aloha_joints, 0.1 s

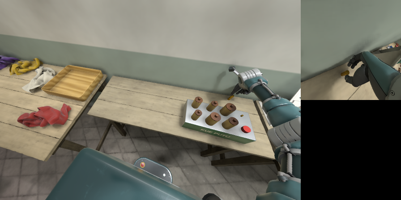R joints 73 35 -79 48 45 -63 68, 738 -363 73, 0 1 -100, 70 -71 0, 29, tips 15 25 124, 24 68 125, 6 69 125, -10 40 66, -22 39 60. Torso joints 708. Base. Camera 122 22 619, 53 21 -82, 36 -93 0
[1.267, 0.611, -1.383, 0.829, 0.780, -1.101, 1.195, 0.30, 0.015, 0.025, 0.124, 0.024, 0.068, 0.125, 0.006, 0.069, 0.125, -0.010, 0.040, 0.066, -0.022, 0.039, 0.060, 0.708, 0.000, 0.000, 0.000]

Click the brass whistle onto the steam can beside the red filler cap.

[1.243, 0.612, -1.382, 0.821, 0.771, -1.077, 1.203, 0.24, 0.015, 0.029, 0.124, 0.024, 0.064, 0.125, 0.006, 0.065, 0.125, -0.010, 0.039, 0.066, -0.021, 0.039, 0.060, 0.708, 0.000, 0.000, 0.000]
